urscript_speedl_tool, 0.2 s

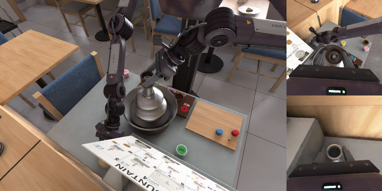R -217 656 194, -26 64 -72, -94 -1 33, 52. L -20 402 398, -71 71 1, 2 0 100, 50. Base. Camera 1455, -6 79 62, 100 8 0

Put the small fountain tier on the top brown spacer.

speedl(in_tool([-0.002, 0.001, 0.000, 0.00, 0.00, 0.00]), a=5) # right
rq_move(170) # right
speedl(in_tool([-0.092, 0.004, 0.094, 0.00, 0.00, 0.00]), a=5) # left
rq_move(164) # left
set_base([0.000, 0.000, 0.00])
